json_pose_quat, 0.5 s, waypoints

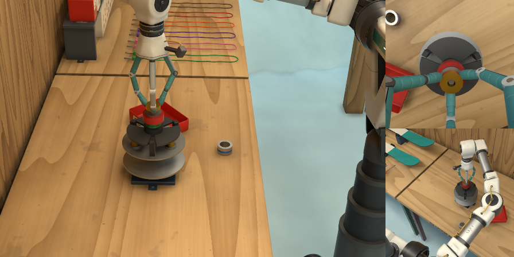R 644 -18 219, 0 0 -100, 89 46 0, 30, tips 0 -20 198, 21 11 199, -16 12 198. Camera 689 1416 1082, -9 -83 -55, -100 9 2
{"arm": {"position": [0.644, -0.018, 0.219], "rotation": [0.001, -0.521, -0.854, -0.001], "gripper": 0.030, "thumb": [0.000, -0.020, 0.198], "index": [0.021, 0.011, 0.199], "middle": [-0.016, 0.012, 0.198]}}

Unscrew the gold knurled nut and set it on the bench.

{"arm": {"position": [0.644, -0.015, 0.220], "rotation": [0.002, -0.754, -0.657, -0.001], "gripper": 0.041, "thumb": [0.000, -0.026, 0.198], "index": [0.026, 0.014, 0.199], "middle": [-0.024, 0.015, 0.199]}}
